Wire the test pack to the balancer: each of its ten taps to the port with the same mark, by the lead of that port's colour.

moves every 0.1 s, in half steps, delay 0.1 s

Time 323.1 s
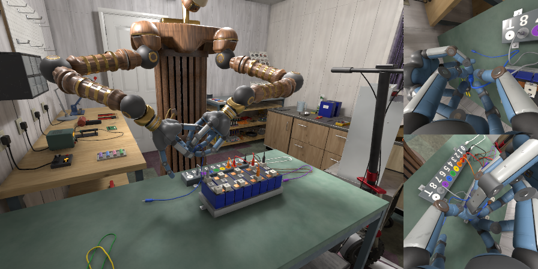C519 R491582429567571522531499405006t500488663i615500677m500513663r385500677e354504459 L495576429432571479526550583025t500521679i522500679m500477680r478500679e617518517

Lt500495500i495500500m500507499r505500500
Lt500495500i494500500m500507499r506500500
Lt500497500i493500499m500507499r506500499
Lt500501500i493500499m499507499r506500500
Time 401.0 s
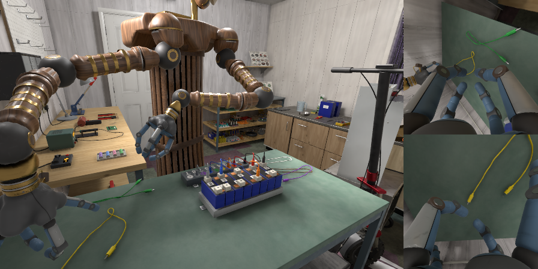C519 R409606338500600501595500468023t500478663i646500657m500522663r354500657e375504433 L445583433453571447480550584032t500525679i526500679m500474679r473500679e578536502

R496502500498464500500 Lt500499500i500499500m500501500r502500500
R498500502498480500500 Lt500502500i502500501
Lt500504502m500495503
hold
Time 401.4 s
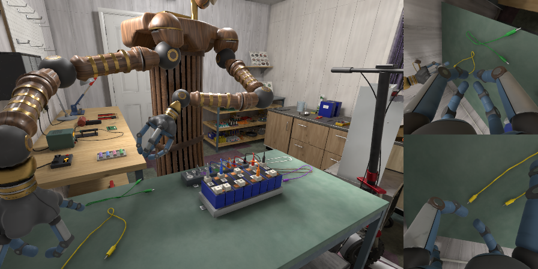C519 R408607337500600500600500496023t500478663i646500657m500522663r354500657e375505432 L445584432453571447480550584025t500523678i522500678m500478678r477500678e578536502

hold
R500526504e512514489 L519496485
R502556504e519530483 L538494464
R502568502500502500500 L559490443500498500500e532476501
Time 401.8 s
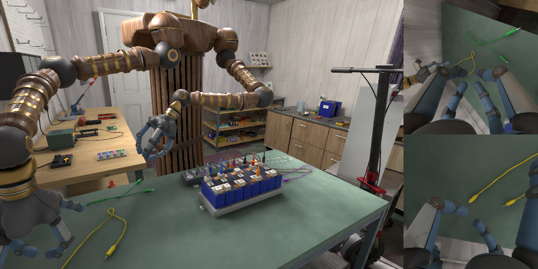C519 R408609337500600500600500496023t500478663i646500657m500522663r354500657e376505432 L447583431453571447480550584029t500525679i524500678m500476679r476500678e579535502

R500566502 L573488429e534470500
R500558504 L580486422500498500500e536466502
R500546504 L582486422500496500500e532466501
R500530504 L582486422e528468501
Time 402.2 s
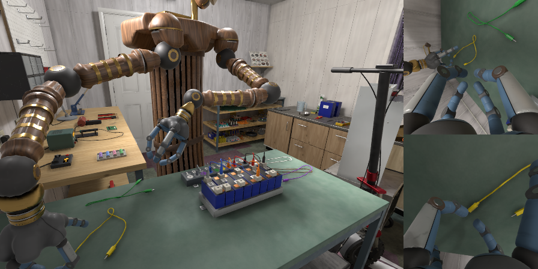C519 R408624337500600501600500495023t500478663i646500657m500522663r354500657e380513430 L462582416454571447479550584029t500524679i524500678m500476679r476500678e587530503

R500520504 L582488422498496500500e522470499
R500516502 L580490422e516472497
R500514502 L577494428500498500500e510474496
R498508502 L563496441e502484496
